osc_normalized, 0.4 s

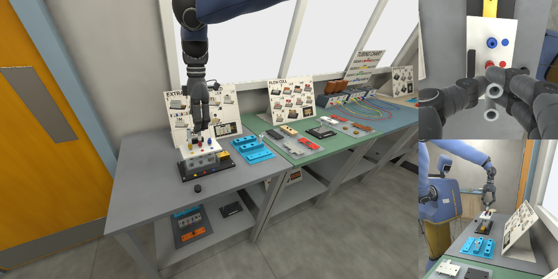R 621 26 1109, -6 1 -100, -93 -35 5, 0, tips 0 -9 176, 15 6 176, -15 14 179. Base. Head -1 34. Camera 143 -5 1376, 82 -2 -57, -2 -100 0

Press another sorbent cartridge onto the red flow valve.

[0.002, -0.001, -0.044, 0.000, 0.000, 0.000, 1.00, 0.000, 0.000, 0.000, 0.000, 0.000, 0.000, 0.000, -0.008, -0.006, 0.000, 0.000, 0.000, 0.000, 0.000]
